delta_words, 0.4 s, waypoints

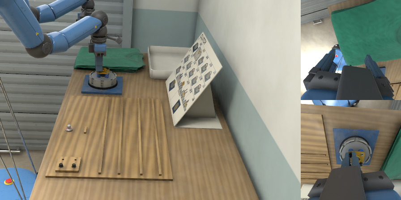R -186 677 1605, 0 100 0, -27 0 96, 9. L -278 640 1919, 0 100 0, 94 0 -35, 94. Base. Camera 777, 3 46 89, 100 -7 0

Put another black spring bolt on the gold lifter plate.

R down 1 cw 51 close 9 L right 0 B500500500
